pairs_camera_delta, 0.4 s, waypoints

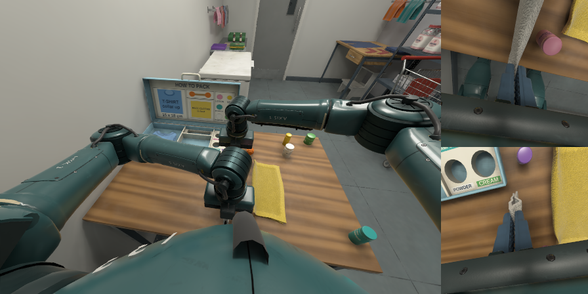R 54 34 565, 2 66 75, 99 10 -11, 4. L 19 185 414, -1 71 71, 99 10 -9, 4. Base. Head 8 45. Camera 555, 0 -71 -71

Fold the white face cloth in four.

R: position x=-8 y=+11 z=+13 rotation rx=+0.1 ry=+0.1 rz=-0.1 grip=-4 | L: position x=-8 y=+11 z=+12 rotation rx=+0.4 ry=+0.6 rz=+0.1 grip=-4 | base forward=+0 left=+0 turn_left=+0.0 | head pan=+0.1 tilt=+0.0
